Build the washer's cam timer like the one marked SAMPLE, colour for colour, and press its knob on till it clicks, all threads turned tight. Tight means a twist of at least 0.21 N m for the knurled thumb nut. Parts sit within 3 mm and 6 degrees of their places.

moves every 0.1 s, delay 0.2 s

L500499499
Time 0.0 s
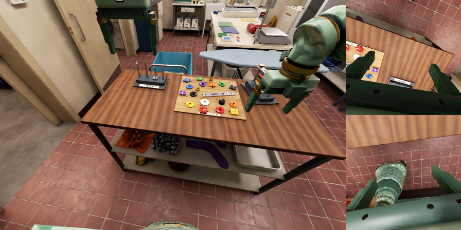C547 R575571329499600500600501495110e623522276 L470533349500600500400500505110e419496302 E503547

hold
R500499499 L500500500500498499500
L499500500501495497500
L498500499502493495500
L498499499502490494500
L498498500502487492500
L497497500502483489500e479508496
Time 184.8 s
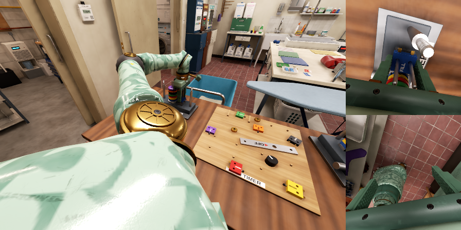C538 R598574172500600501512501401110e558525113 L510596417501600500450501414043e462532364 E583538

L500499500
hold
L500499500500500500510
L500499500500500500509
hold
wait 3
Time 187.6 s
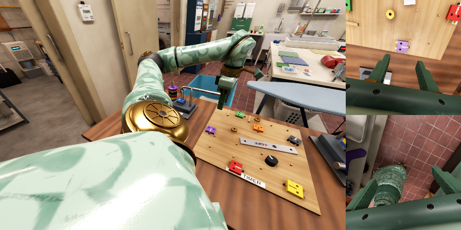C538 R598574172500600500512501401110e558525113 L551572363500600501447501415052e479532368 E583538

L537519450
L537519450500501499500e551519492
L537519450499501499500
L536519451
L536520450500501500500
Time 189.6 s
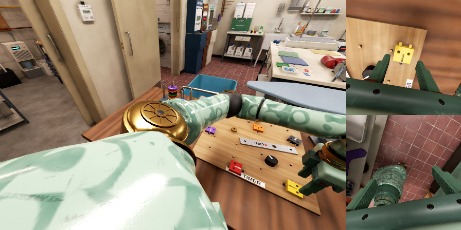C538 R598574172499600501512501401110e557525113 L600600300500600500444500417052e544555344 E583538

L500514499
L499507500
L499503500499500500484
hold
L500499500500500500500
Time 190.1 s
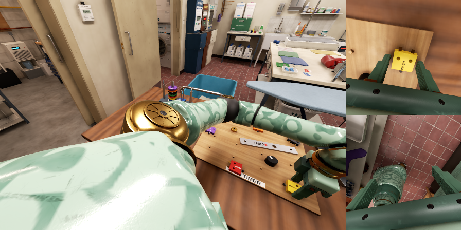C538 R598574172499600501512501401110e557525113 L600609301500600500444500417052e543560344 E583538

hold
L500498500
L499490500500500500504
L497480503
L489470514
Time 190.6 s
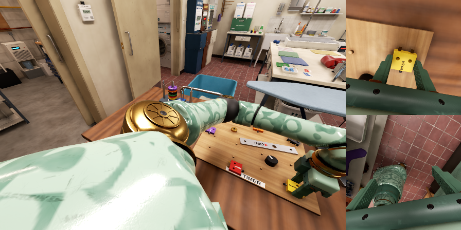C538 R598574172499600501512501401110e557525113 L600608301500600500444500417043e543560344 E583538

L479466527
L470470539500499500500
L465476546
L463479549500499501500
L463480549500499501500
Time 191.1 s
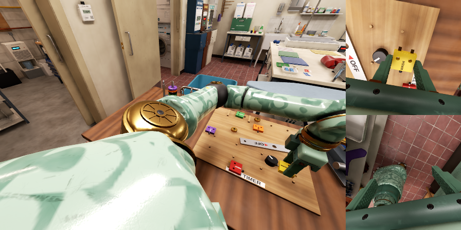C538 R598574172499600501512501401110e557525113 L591594313501600500444501417043e535552353 E583538

L463481549
L463480549500499501500
L462480549
L462480549
L463480548500499500500
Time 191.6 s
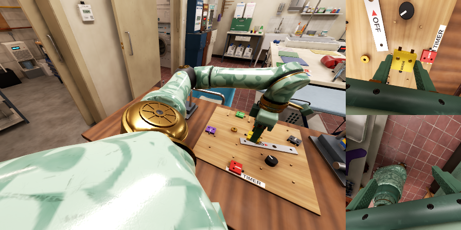C538 R598574172499600501512501401110e557525113 L572584338500600500446500416043e509542366 E583538

L463480549
L463481549
L463481549501499501500
L463480549
L463481549
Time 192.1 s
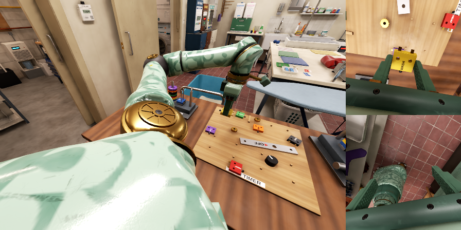C538 R598574172499600501512501401110e558525113 L552573363501600500446500416043e484534369 E583538

L463483549500499500500
L462486550e476493493
L462491551501499500500
L462495551
L462498551501499501500
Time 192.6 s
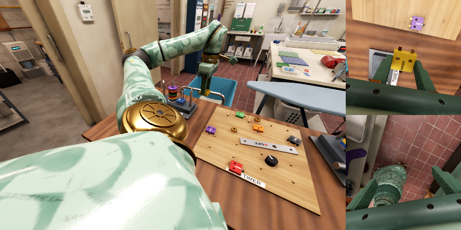C538 R598574172499600501512501401110e558525113 L532565388501600499448500415043e467528365 E583538

L462502550
L465510547501499500500e498500499
L470518540e501505501
L482522524e500509501
L494522509
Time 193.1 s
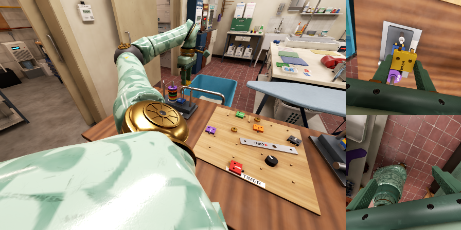C538 R598574172500600501512501401110e558525113 L513566413501600500449500414043e463525363 E583538

L500514501
hold
hold
hold
L500502500
L499506500
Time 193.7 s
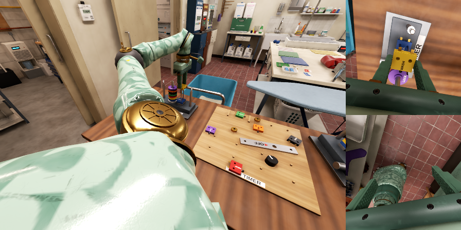C538 R598573172500600501512501401110e557525113 L510574417501600501449501414043e463528363 E583538

L499511499
L499515500
L499523500
L500534500
L500537500
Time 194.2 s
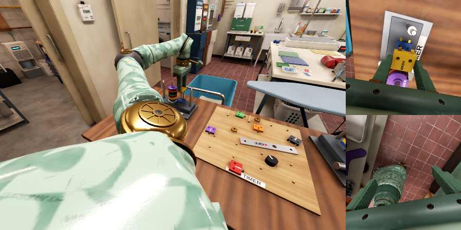C538 R598573172500600501512501401110e558525113 L510579417501600500449501414043e462529363 E583538

L500529500
L500517500
hold
hold
L499499500
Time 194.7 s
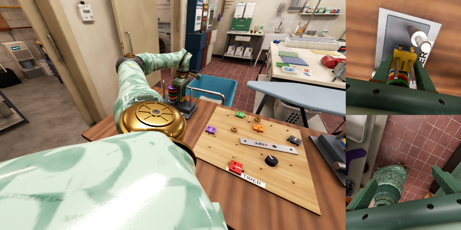C538 R598573172500600501512501401110e558525113 L510594417501600500449500414043e462532364 E583538

hold
L499499500500500501510
L500499500500500501509
L500500500
hold
L499494500
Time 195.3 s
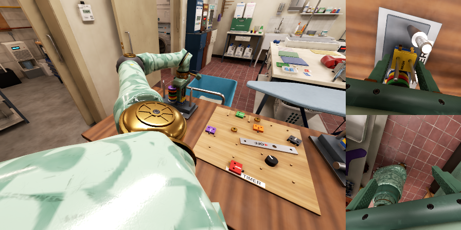C538 R598573172500600501512501401110e557525113 L510594417500600500449500414052e462532364 E583538

L500484499
L500469499
L500452499e500490499
L501443496
L504443489
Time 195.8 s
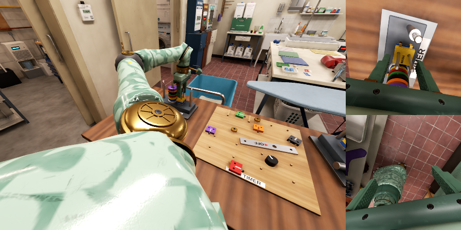C538 R598573172500600500512501401110e557525113 L510584417500600501449500414052e462530363 E583538

L512456475
L521477457
L526493445e491505497
L528500440
L528504441
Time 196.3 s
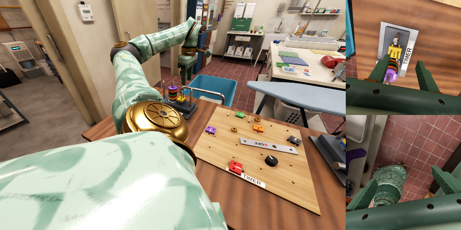C538 R598574172499600500512501401110e558525113 L516564405500600501449501414052e461524362 E583538

L527510441
L527517442e508513505
L526523444e514516507
L526527446
L526528446
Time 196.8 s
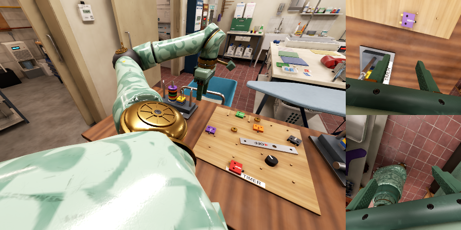C538 R598573172500600500512501401110e558525113 L531568375500600501449501414052e461528363 E583538

L525529446
L525529446499499499500
L525529446
L525529445
L525529446
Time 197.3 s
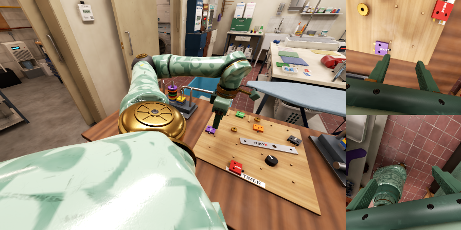C538 R598573172500600500512501401110e557525113 L544583348500600501450501413052e474533367 E583538

L525529447
L521525454e551512495
L515518466
L508510480
L502505491
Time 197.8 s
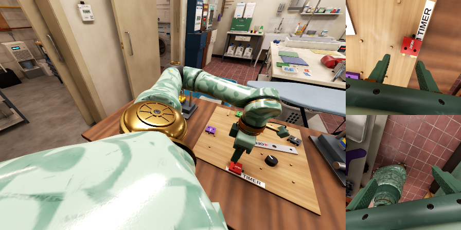C538 R598574172500600500512501401110e557525113 L557597322500600501450500413052e500540368 E583538

L500501497500500500500
hold
L500499500
hold
L500502500
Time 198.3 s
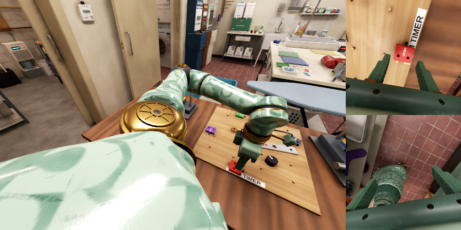C538 R598574172499600501512501401110e557525113 L559599319500600500450500413052e506542367 E583538

L500507500
L499514500
L499521500
L499522499499501500500
L500517499
L500510500
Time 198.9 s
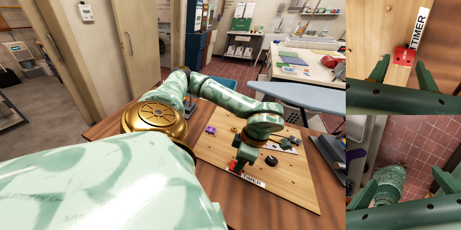C538 R598574172500600501512501401110e557525113 L559605319500600500450500413052e506543367 E583538

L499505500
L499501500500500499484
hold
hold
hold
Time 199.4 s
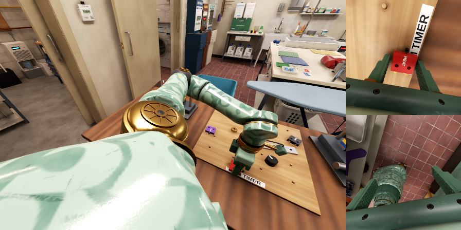C538 R598574172500600501512501401110e557525113 L558610319500600500449500414045e506545367 E583538

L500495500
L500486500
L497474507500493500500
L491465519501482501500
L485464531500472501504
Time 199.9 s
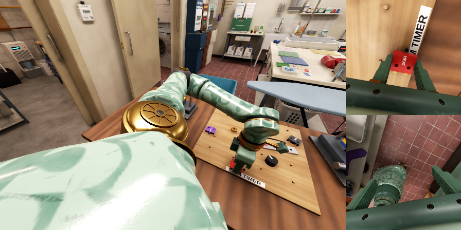C538 R598574172499600501512501401110e557525113 L558606319501600500450500413043e505544367 E583538

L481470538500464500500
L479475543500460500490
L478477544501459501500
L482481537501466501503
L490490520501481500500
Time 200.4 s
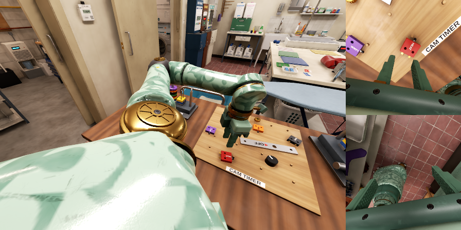C538 R598574172499600501512501401110e558525113 L550590337501600499507499400034e487537369 E583538

hold
hold
L500501499500501500517
L502505494500507500500
L506511487500516500500
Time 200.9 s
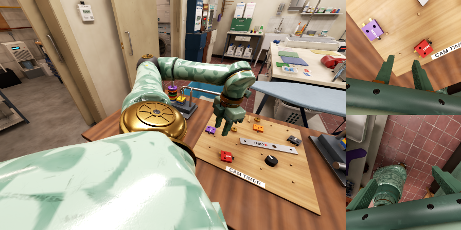C538 R598574172499600501512501401110e557525113 L546587344501600500530500405051e478534368 E583538

L512520476500528500500
L515526469500536501500
L513523472500532501500
L509516480499522500500
L504508490499511499500
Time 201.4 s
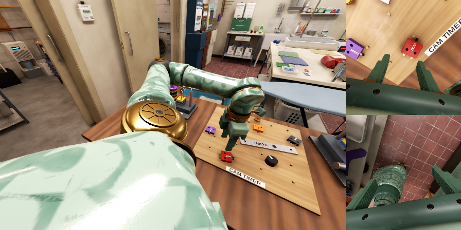C538 R598574172500600500512501401110e557525113 L551596334499600500488500401054e487537369 E583538

hold
hold
L500499500500500500500
hold
hold
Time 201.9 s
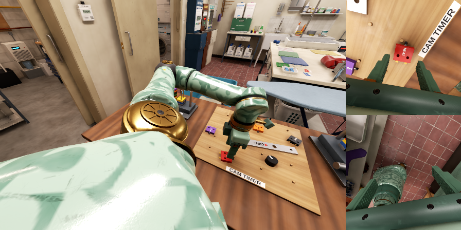C538 R598574172500600501512501401110e558525113 L553599330500600500474500403054e493539369 E583538

L499504500
L499510500
L499519500
L499524500
L500521501
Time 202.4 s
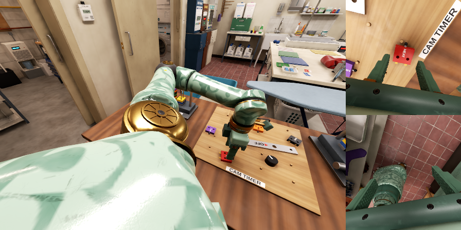C538 R598574172500600501512501401110e558525113 L553602330500600500474500404054e493540369 E583538

L500514500
L499507500
L499502500500500499483
L500500500
hold
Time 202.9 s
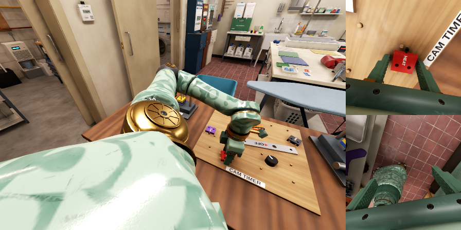C538 R598574172499600501512501401110e557525113 L553610331500600500474500404054e494542369 E583538

hold
L500498500
L499490500
L498480502500498500500
L494468512500488500500
L489462524500476501500
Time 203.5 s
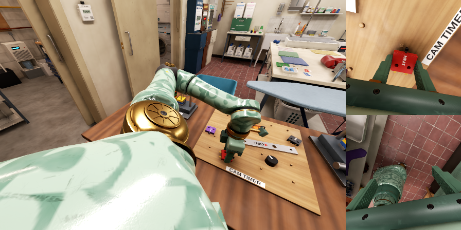C538 R598574172499600501512501401110e557525113 L553608330501600500474500403043e493541369 E583538

L483464534500466501500
L480470539500461501500
L480473541501459500500e463491495
L480473542501459500500
L480474542501459500500
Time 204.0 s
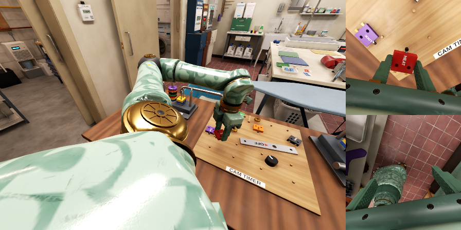C538 R598574172499600501512501401110e558525113 L546590346500600500526500403043e479534368 E583538

L479474542500459501500
L480474541500459501500
L480474541501459501500e483496494
L480475542501459501500e487497495
L480476542501459500500e491497496
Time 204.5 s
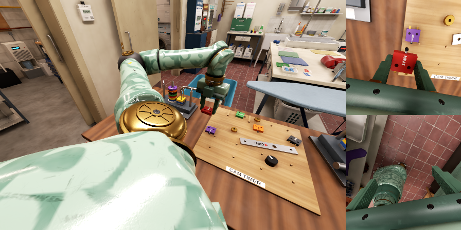C538 R598574172499600501512501401110e558525113 L535577367500600500585499448043e464530364 E583538

L479480543501459500500e493497497
L478485545501459501500e496497498
L478490546501459501500e500498500
L479495547501459501500
L478499548501459500500
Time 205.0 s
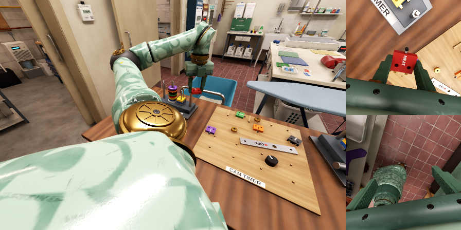C538 R598573172500600501512501401110e558525113 L523566390500600500598500520043e459529362 E583538

L477504547501460500500
L479511544501462501500
L482518538501468501500
L490522523501481501500
L496521509501493500500e500510501
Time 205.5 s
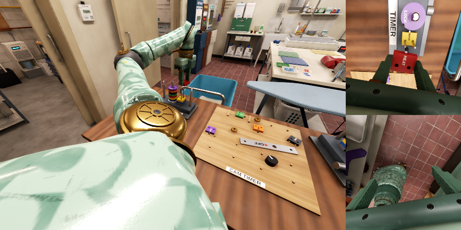C538 R598574172500600501512501401110e558525113 L511568413500600500560500580043e462529363 E583538

L500514502e499509500
hold
hold
hold
L500500499
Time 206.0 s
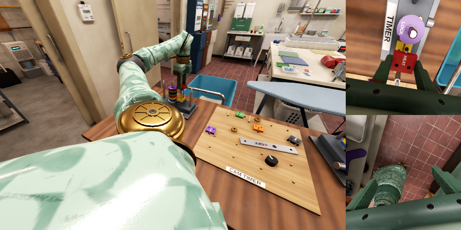C538 R598574172500600501512501401110e557525113 L510575417500600500550499586043e463533364 E583538

L500503499
L500507499501501501500
L500511500
L500515500
L500524500
L499531500
